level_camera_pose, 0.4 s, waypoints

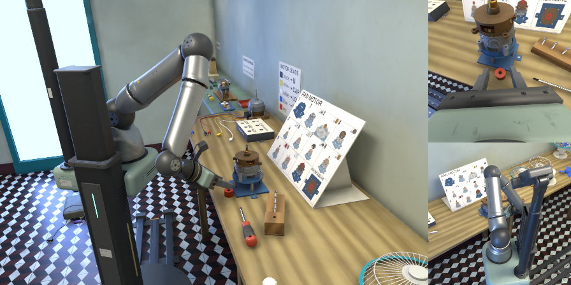R -6 554 1009, 69 57 45, 55 0 -84, 47. Base. Camera 610, -2 38 93, 100 7 0
R499638502569557545555500416047 B500500500

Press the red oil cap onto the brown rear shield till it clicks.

R499640502569557545554500416047
